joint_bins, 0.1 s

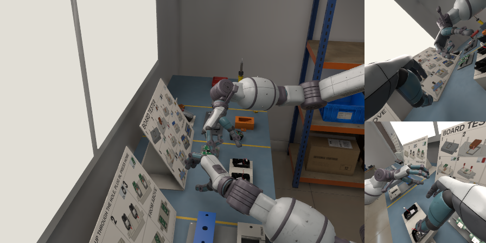R joints 69 30 -39 82 93 -74 9, 735 -41 910, -54 53 -65, 77 63 -12, 56, tips 22 6 153, 21 110 154, 8 54 93. L joints 46 26 -17 95 78 -36 -56, 829 120 889, 59 -40 -70, -40 61 -69, 57, tips 21 -19 153, 30 -97 155, 5 -97 154. Torso joints 462. Base. Camera 709 1095 1660, 15 -86 -49, -99 -17 0

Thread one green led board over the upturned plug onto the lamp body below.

127 132 127 134 117 135 138 121 128 128 128 128 128 128 128 128 128 128 128 128 128 128 128 128 122 128 128 128 128 128 128 128 128 128 128 128 128 128
